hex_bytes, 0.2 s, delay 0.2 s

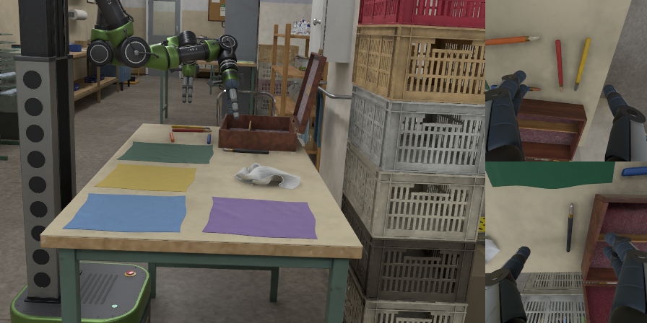R -13 290 1844, 17 98 -2, -7 3 100, 114, tips 0 -66 146, 12 66 147, -12 66 147. L -214 290 2211, 0 100 0, -1 0 100, 119, tips 0 68 147, 12 -68 148, -12 -68 148. Base. Camera 1286, 1 25 97, 100 -5 0

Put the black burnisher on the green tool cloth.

7D380987280183F84237180081E8018007D88018007D88017F780D86E8008008001AE8007E6806800816803800816803800800800
